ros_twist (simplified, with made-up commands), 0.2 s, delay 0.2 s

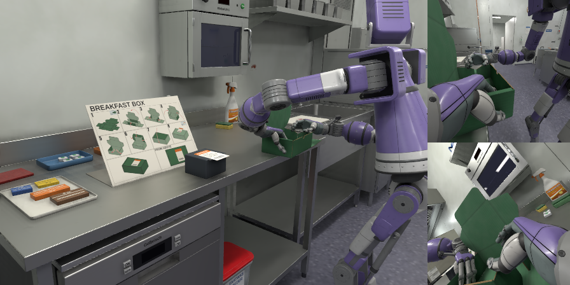R 421 -110 987, 5 99 -16, 96 0 28, 39, tips 21 23 124, 21 77 125, 4 77 125, -9 84 121. L 382 95 933, -56 -15 -82, -2 99 -17, 5, tips 14 -35 124, 22 -56 126, 3 -53 126, -12 -52 122. Base. Camera -329 1393 1344, 64 -73 -26, -75 -66 1

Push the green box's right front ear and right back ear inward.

right_twist: {linear: {x: 0.000, y: 0.000, z: 0.000}, angular: {x: 0.00, y: 0.00, z: 0.00}}
right_gripper: {position: 0.055}
right_thumb: {thumb_x: -0.016, thumb_y: -0.011, thumb_z: -0.004}
right_index: {index_x: 0.000, index_y: 0.000, index_z: 0.000}
right_middle: {middle_x: 0.000, middle_y: 0.000, middle_z: 0.000}
right_ring: {ring_x: -0.001, ring_y: -0.006, ring_z: 0.003}
left_twist: {linear: {x: 0.000, y: 0.000, z: 0.000}, angular: {x: 0.00, y: 0.00, z: 0.00}}
left_gripper: {position: 0.000}
left_thumb: {thumb_x: 0.000, thumb_y: 0.000, thumb_z: 0.000}
left_index: {index_x: 0.000, index_y: 0.000, index_z: 0.000}
left_middle: {middle_x: 0.000, middle_y: 0.000, middle_z: 0.000}
left_ring: {ring_x: 0.000, ring_y: 0.000, ring_z: 0.000}
cmd_vel: {linear: {x: 0.000, y: 0.000}, angular: {z: 0.00}}
